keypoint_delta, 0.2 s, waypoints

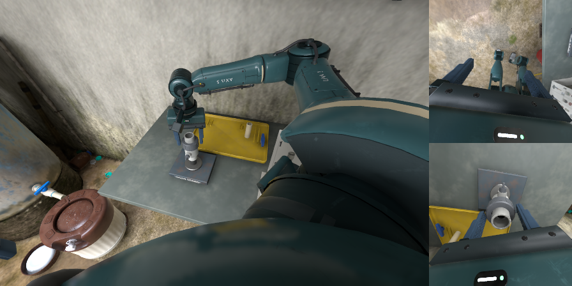R -86 407 404, -1 100 1, -99 -1 -11, 66. L -315 248 6, 0 100 0, 71 0 71, 110. Base. Head -45 46. Camera 1344, 0 72 69, 100 0 0

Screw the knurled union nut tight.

R499500501484499540516500457 L500500500 B500500500 E503498
